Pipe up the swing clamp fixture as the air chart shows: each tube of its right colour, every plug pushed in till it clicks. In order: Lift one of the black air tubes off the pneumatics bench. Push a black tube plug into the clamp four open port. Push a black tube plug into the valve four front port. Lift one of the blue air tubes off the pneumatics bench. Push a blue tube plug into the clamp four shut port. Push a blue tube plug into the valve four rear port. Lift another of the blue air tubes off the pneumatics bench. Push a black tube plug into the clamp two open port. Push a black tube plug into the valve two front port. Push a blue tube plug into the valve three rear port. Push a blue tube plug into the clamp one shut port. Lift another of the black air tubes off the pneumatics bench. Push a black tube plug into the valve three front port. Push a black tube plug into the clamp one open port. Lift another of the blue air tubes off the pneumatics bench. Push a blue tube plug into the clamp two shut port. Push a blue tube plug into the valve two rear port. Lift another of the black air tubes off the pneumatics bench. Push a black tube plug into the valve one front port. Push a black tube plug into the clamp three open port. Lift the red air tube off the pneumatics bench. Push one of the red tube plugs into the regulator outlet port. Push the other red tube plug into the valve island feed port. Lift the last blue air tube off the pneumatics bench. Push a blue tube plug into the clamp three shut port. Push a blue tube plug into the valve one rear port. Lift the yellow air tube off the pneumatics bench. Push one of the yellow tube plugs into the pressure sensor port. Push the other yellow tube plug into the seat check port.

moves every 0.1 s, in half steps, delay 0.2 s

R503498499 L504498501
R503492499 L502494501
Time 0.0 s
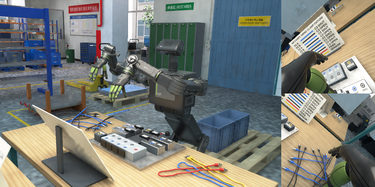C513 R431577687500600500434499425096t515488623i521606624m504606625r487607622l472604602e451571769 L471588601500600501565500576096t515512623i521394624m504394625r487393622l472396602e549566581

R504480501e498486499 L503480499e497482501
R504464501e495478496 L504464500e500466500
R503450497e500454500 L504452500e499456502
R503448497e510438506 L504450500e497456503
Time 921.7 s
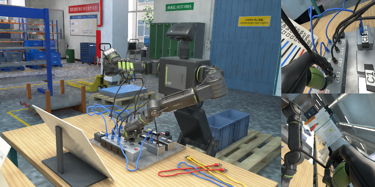C513 R486553551518579442555443439000t517534607i520549608m506545563r490543556l478542551e454556662 L493630555501598520598503482007t515464624i524441626m506443625r490460562l479460555e587557537

Lt502488496i499508497r500499497l500500498
Lt502486496i499509497m499506497r500499497l500499498
Lt502485495i498510497m499507497l500499498
Lr500499498
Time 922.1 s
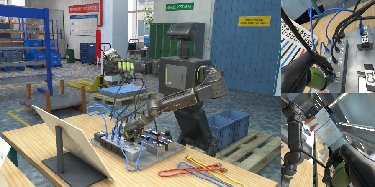C513 R486553551518579442555443439000t517534607i520549608m506545563r490543556l478542551e454556662 L493630555501598520598503482006t515463624i525441626m506444625r490459558l478459552e587557537

R501500503t502516491i503486489 L501504503t503480492i497514495m500508496l500499499
Rt502517490i503485488 L501508503m500507496r500499499
R501502503 L504510501i497515494r499498499
L504512501t502482493m500506498
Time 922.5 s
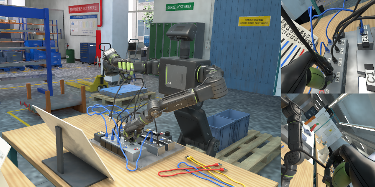C513 R486553551518579442555443439000t517534607i520549608m506545563r490543556l478542551e454556662 L493630555501598520598503482004t515462623i525440626m506446624r490458556l478458551e587557537

R501502503 L504510501i496517493m500500501
R501502503 L503512503
R499502502 L503516503t504484494i496514495m500498501
R499502502 L503518503t505485495m501497502
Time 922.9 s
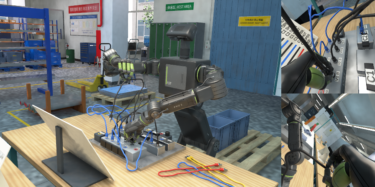C513 R486554551518579442555443439000t517534607i520549608m506545563r490543556l478542551e454557662 L493631555501598521598503482000t513460623i525440626m505450622r489457556l478458551e587558537

R501502503 L505518504t506487495i496513495m500502499
R501502503 L505514504t506488496
L505514504t506489496i497513495m500501499
hold
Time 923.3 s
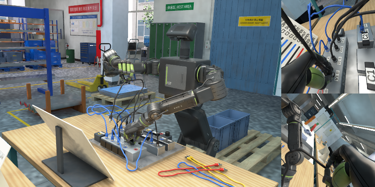C513 R486555551518579442555443439000t517534607i520549608m506545563r490543556l478542551e454557662 L493633555501598521598503482000t513460623i524439626m505450622r489457556l478458551e587559537

R501498503 Lt506488496i497515495
L505510504t506486495i497516494m500501500
Lt506485495i497517494m500502500
hold
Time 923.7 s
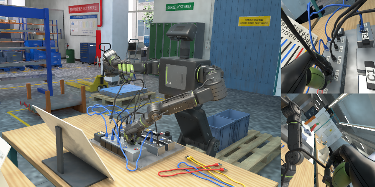C513 R486555551518579442555443439000t517534607i520549608m506545563r490543556l478542551e454557662 L493633555501598521598503482001t513460623i524439626m506450622r489457556l478458551e587559537

hold
Lt506487496i497514495
Lt506490497m500499500
L504506506t506491497i497512495
L504502506t506492498i497512496m500498501
L504498506
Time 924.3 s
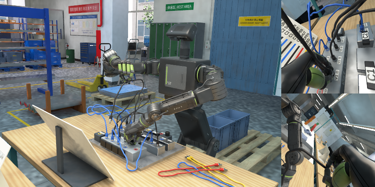C513 R486555551518579442555443439000t517534607i520549608m506545563r490543556l478542551e454557662 L493633555501598521598503482001t514461623i525440626m506450622r489457556l478458551e587559537

L503496503t506492497m500499500
Lt502496499i499506498m500500499
Lt500501500i500500499
Lt500503500i500498500m500498500
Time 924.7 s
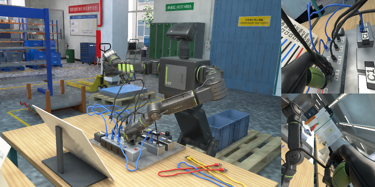C513 R486555551518579442555443439000t517534607i520549608m506545563r490543556l478542551e454557662 L493633555501598521598503482002t514461624i525439626m506449622r489457556l478458551e587559537

Lt500505500i500496500m500495501
Lt501508500i499495500m500489502r500501502l500501501
Li499495499m501486503r500502506l501502505
L500496504i499500499m501486503r500501504l500501503
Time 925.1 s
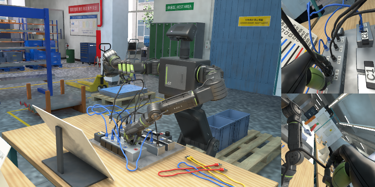C513 R486555551518579442555443439000t517534607i520549608m506545563r490543556l478542551e454557662 L494633555501598521598502482012t514466624i525435626m506445622r490457556l478458551e587559537

Lt501502501i500502500m501495502r501503504l501501505
L501490503497500503500m500500501r501502504l501501504
L502482505494500504500i500502500m500503500
L502476505492500505500r500500502l500500502
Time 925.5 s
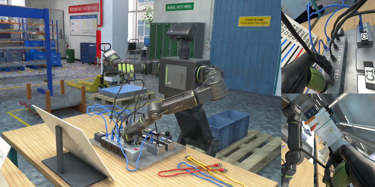C513 R486555551518579442555443439000t517534607i520549608m506545563r490543556l478542551e454557662 L494632555500598519598503481022t515471625i524435626m507434626r491461563l479461558e587558537

L500474504492500505500r500500502l500500501
L500474504492500505500
L500474504493498506500r499499501e502472501
L500480504
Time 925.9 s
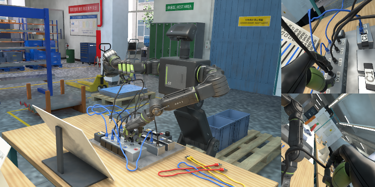C513 R486555551518579442555443439000t517534607i520549608m506545563r490543556l478542551e454557662 L494627555496599513598506482021t515471625i524436625m507436625r491461566l479461559e589553536

L501490503497500501500
L501496503
Lt500497500i500502500m500502500
Lt500494500i500505500m500505500
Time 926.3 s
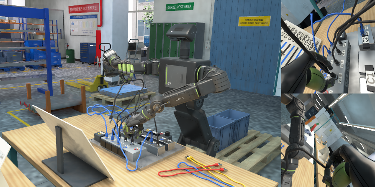C513 R486555551518579442555443439000t517534607i520549608m506545563r490543556l478542551e454557662 L494625555495599512598507482021t515471625i524436625m507436625r490460566l479461559e589550536

Lt500494500m500505500
Lt500494500i500505500m500505500
Lt500497500m500502500
Lt500494498i499503499m500503499
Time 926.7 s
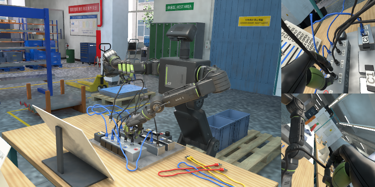C513 R486555551518579442555443439000t517534607i520549608m506545563r490543556l478542551e454557662 L494625555495599512598507482008t515464625i524441625m507442625r490460566l479461559e589550536

Lt500498499i500501500m500501500
L501500503t501493498i499503499m500503499r500500499l500500499
L501504503t501488496i499506498m499506498r500500497l500500497
L501506503t502485494i499507497m499507496l501500497
L501506503t501487495m499505498r500500497
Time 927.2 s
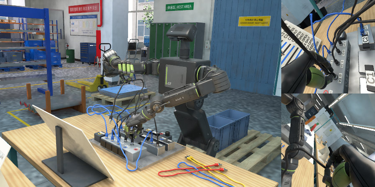C513 R486555551518579442555443439000t517534607i520549608m506545563r490543556l478542551e454557662 L494626555495599512598507482001t515460623i523444625m507444625r490460565l478461559e589550536

L501508503t501489496m500502499r500500497l501499498
L503510503l501499498
L502512505i498506498r500500497l500500498
L502514505t502492497r500499497l500500498
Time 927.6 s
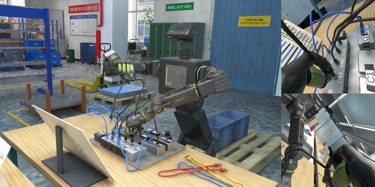C513 R486555551518579442555443439000t517534607i520549608m506545563r490543556l478542551e454558662 L494627555495599512598507482000t515455622i524444624m506448623r490460561l479460555e589551536

L503516503l500500498
L505518504t502494498r500499498l500499498
L505520504r500499498
L505524504t502495498m500501500l500499499
